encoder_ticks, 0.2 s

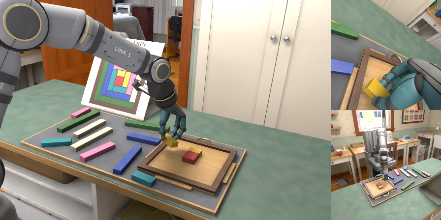R joints 8 23 -15 98 4 36 6, 493 -161 75, -18 11 -98, 86 -47 -21, 20, tips 13 21 105, 18 53 105, 3 54 105. Torso joints 486. Base. Camera -163 -468 466, 82 41 -39, 45 -89 4
2134,2307,1877,3162,2088,2463,2119,20,13,21,105,18,53,105,3,54,105,486,0,0,2048

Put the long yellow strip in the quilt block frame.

2102,2388,1789,3056,2055,2548,2357,5,13,29,103,18,49,104,3,52,105,486,0,0,2048
